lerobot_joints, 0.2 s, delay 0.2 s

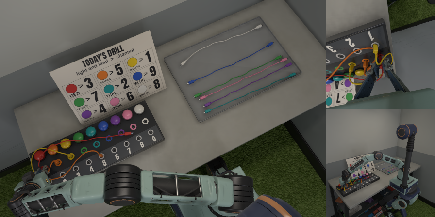R joints -59 58 13 63 -50 57 95, 436 584 74, 53 -1 -85, 3 100 1, 11. Torso joints 282. Base. Camera 88 214 1178, 31 -15 -94, -45 -89 -1
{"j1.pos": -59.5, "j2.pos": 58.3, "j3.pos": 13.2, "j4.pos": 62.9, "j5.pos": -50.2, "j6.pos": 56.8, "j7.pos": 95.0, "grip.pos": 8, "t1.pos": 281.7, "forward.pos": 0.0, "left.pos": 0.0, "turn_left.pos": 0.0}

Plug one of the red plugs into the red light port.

{"j1.pos": -59.3, "j2.pos": 58.3, "j3.pos": 13.4, "j4.pos": 62.8, "j5.pos": -49.9, "j6.pos": 56.8, "j7.pos": 94.6, "grip.pos": 19, "t1.pos": 281.7, "forward.pos": 0.0, "left.pos": 0.0, "turn_left.pos": 0.0}
